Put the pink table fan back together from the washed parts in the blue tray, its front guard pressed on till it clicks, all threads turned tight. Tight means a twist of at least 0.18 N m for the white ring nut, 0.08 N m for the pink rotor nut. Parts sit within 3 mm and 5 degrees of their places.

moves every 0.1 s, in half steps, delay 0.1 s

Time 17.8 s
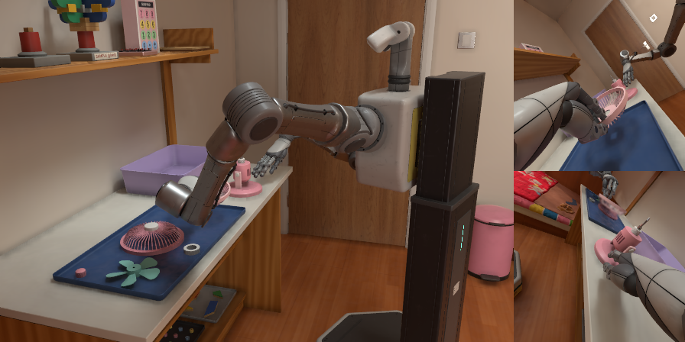C517 R520638685500600500426500433039t530605601i529655604m505666610r481657605e611626703 L454619568506582557493557418000t517459634i526444635m507442635r489454560e499536481

L509406536473506503500t501489496
L514392553489510502500t501489496
L518394566497514501500t501489496
L521402575500514500500t500489497i498506498
L529422593501516498500t500489497
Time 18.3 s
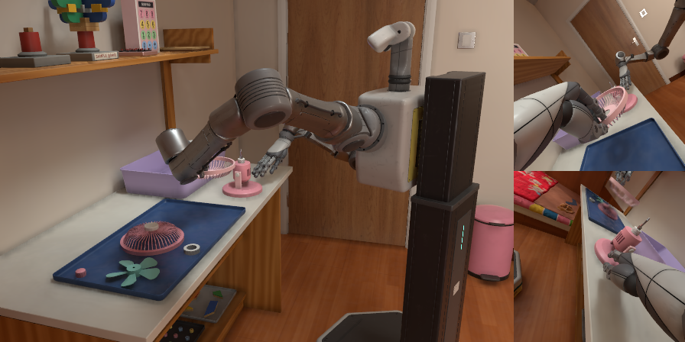C517 R520638685500600500426500433039t530605601i529655604m505666610r481657605e611626703 L457594581508589545484546413000t517459634i526444635m507442635r489453560e503530481

L536444607501516498500t500489497
L539470617503516499500t500489496
L541488620503514499500t500489496e429538561
L543496622503514499500t500489496e427538571
L544496623503514499500t500489496
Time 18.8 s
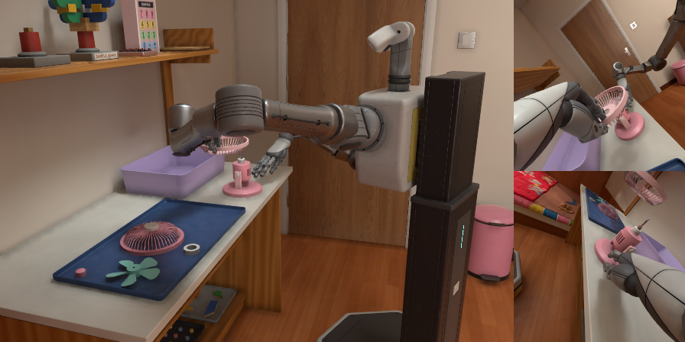C517 R520638685500600500426500433039t530605601i529655604m505666610r481657605e611626703 L466586611515589544472546416000t517459634i526444636m507442635r489453560e487539493

L544500620501514498500t500489496
L541500613502512501500t500489497m500504499
L532514588502510501500t500489497
L522526556t500489496
L512522525501502498500t500489496
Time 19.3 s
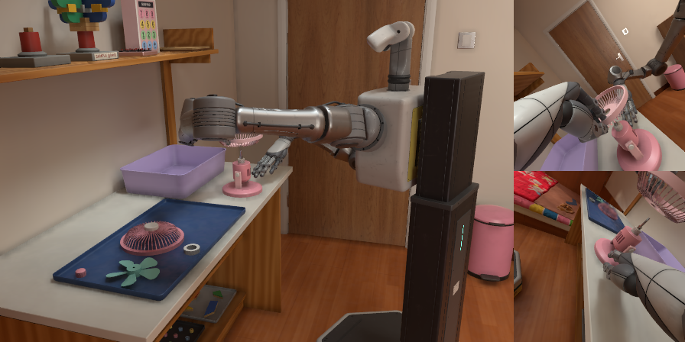C517 R520638685500600500426500433039t530605601i529655604m505666610r481657605e611626703 L475589636519589542464546419000t517459634i526444636m507442635r489453560e474546513

Lt500489496
Lt500489497
Lt500489497m499504498
Lt500489497
Lt500489496
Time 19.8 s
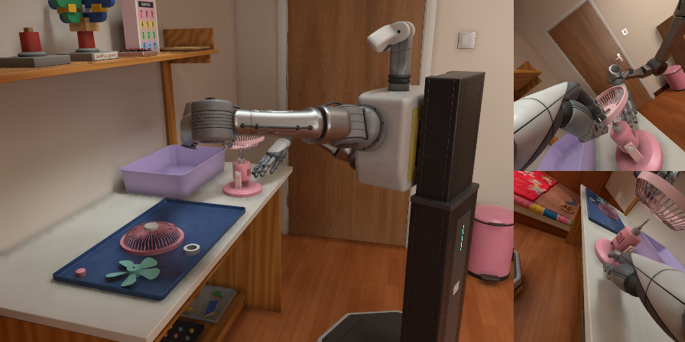C517 R520638685500600500426500433039t530605601i529655604m505666610r481657605e611626703 L475590637520588542464547419000t517459635i526444636m507442635r489453560e473547514

Lt500489496
Lt500489496
Lt500489496
Lt500489496
L503498499501500503500t500489496
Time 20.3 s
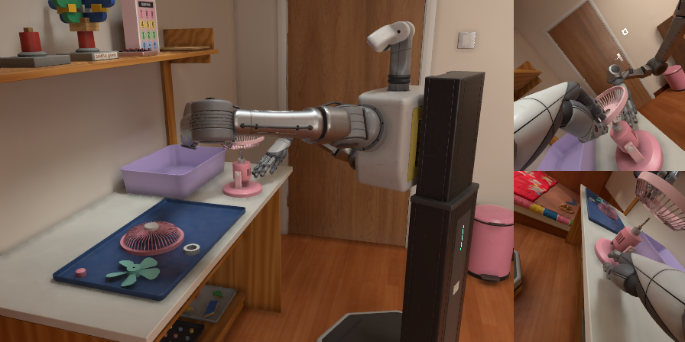C517 R520638685500600500426500433039t530605601i529655604m505666610r481657605e611626703 L475591637520588543464547419000t517459634i526444636m506442635r489453560e473547513

L503498499501500506500t500489497
L503500499500498507500t500489497
L503512499500498507500t500489496
L503524502t500489496
L503532502500500500500t500489496
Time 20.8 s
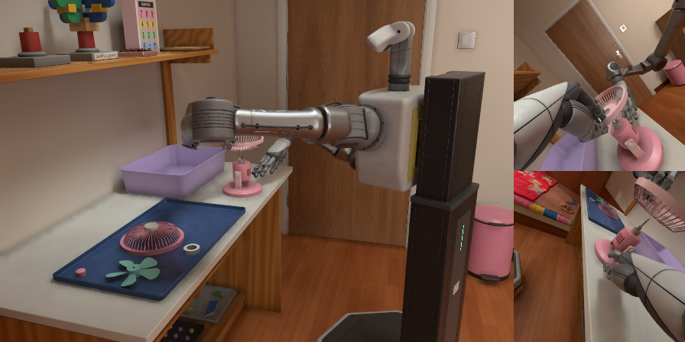C517 R520638685500600500426500433039t530605601i529655604m505666610r481657605e611626703 L475594637515589543463545419000t517459634i526444636m506442635r489453560e474548513

L503532499t499489496
L503534499t499489496
L503532499t499489497
L503534499t499489497
L503532499t499489496
